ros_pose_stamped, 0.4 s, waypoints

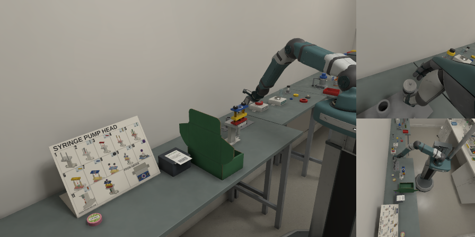R -20 -721 91, 35 -31 -88, -66 -76 0, 53, tips 15 13 124, 21 80 125, 4 80 125. Base. Camera 1110 591 763, -41 -82 -39, -89 46 -4
pose: {position: {x: -0.0198, y: -0.7209, z: 0.0909}, orientation: {x: 0.909, y: -0.339, z: 0.227, w: 0.086}}
gripper: {position: 0.0529}
thumb: {thumb_x: 0.0146, thumb_y: 0.0125, thumb_z: 0.1242}
index: {index_x: 0.0207, index_y: 0.0804, index_z: 0.1255}
middle: {middle_x: 0.0038, middle_y: 0.0804, middle_z: 0.1253}
base: {forward: 0.0000, left: 0.0000, turn_left: 0.000}

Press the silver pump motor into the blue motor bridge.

pose: {position: {x: -0.0153, y: -0.7259, z: 0.0781}, orientation: {x: 0.910, y: -0.335, z: 0.228, w: 0.085}}
thumb: {thumb_x: 0.0147, thumb_y: 0.0121, thumb_z: 0.1244}
index: {index_x: 0.0206, index_y: 0.0804, index_z: 0.1255}
base: {forward: -0.0001, left: 0.0000, turn_left: 0.000}
